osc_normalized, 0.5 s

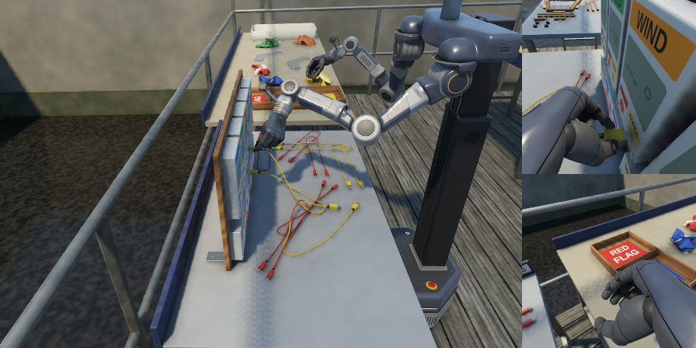R 456 -465 247, 49 37 -79, 64 -77 4, 26, tips 15 26 124, 21 67 126, 4 67 125, -12 68 122, -28 70 109. L 701 232 209, 61 5 -79, 13 -99 3, 4, tips 10 -34 124, 16 -60 126, 7 -45 63, -10 -43 56, -22 -42 51. Base. Camera 624 1380 809, 5 -85 -53, -100 -4 -3

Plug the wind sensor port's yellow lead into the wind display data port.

[-0.002, 0.000, 0.001, 0.000, 0.000, 0.000, 0.47, 0.000, 0.000, 0.000, 0.000, 0.000, 0.000, 0.000, 0.000, 0.000, 0.000, 0.000, 0.000, 0.000, 0.000, 0.000, -0.027, 0.003, -0.003, 0.000, 0.000, 0.000, 1.00, 0.012, -0.069, -0.032, 0.018, 0.072, -0.042, 0.000, 0.000, 0.000, 0.000, 0.000, 0.000, 0.000, 0.000, 0.000, 0.000, 0.000, 0.000]
